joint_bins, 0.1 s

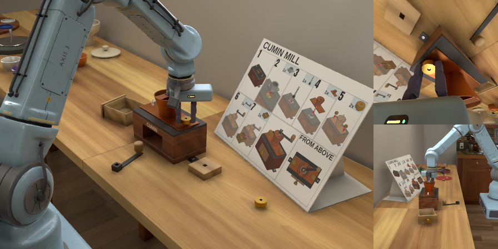R joints -26 30 -14 104 -4 54 -63, 539 131 112, 1 0 -100, -82 58 -1, 25. Torso joints 515. Base. Camera -148 -772 672, 55 70 -45, 79 -61 1

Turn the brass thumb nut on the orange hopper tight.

120 131 117 126 135 131 166 0 128 128 128 128
